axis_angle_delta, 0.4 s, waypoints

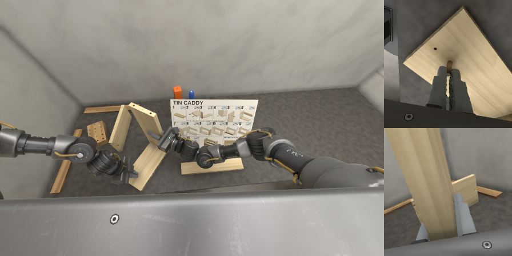R 467 181 182, 50 87 0, 87 -50 0, 18. L 295 273 50, -1 -26 -97, 100 9 -3, 6. Base. Camera 118 -2 764, 53 -2 -85, -3 -100 0

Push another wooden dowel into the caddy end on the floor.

right position: 0.0 0.0 -0.1; rotation: 0.37 0.92 -0.10 0.5; gripper: 0.0
left position: 0.0 0.0 -0.5; rotation: -0.76 -0.39 0.51 0.1; gripper: 0.0
